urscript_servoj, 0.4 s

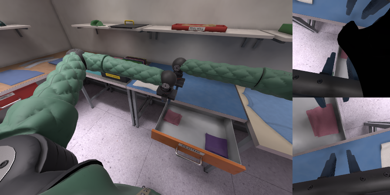R joints 92 20 -94 99 88 -84 -98, 748 92 820, 5 3 -100, 6 100 3, 28. L joints 94 46 -98 131 70 -83 83, 630 112 818, 31 0 -95, -6 -100 -2, 30. Torso joints 497. Base. Camera 140 37 1264, 69 31 -66, 41 -91 0
servoj([1.6130, 0.3561, -1.6439, 1.7272, 1.5435, -1.4656, -1.7113]) # right
rq_move(190) # right
servoj([1.6426, 0.7945, -1.7050, 2.2796, 1.2302, -1.4493, 1.4524]) # left
rq_move(185) # left
set_torso([0.497])
set_base([0.000, 0.000, 0.0000])

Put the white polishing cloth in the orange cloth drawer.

servoj([1.6249, 0.2436, -1.6418, 1.5392, 1.5963, -1.4683, -1.8065]) # right
rq_move(181) # right
servoj([1.6624, 0.8701, -1.6914, 2.2105, 1.2928, -1.4295, 1.3233]) # left
set_torso([0.491])
set_base([0.000, 0.000, 0.0001])
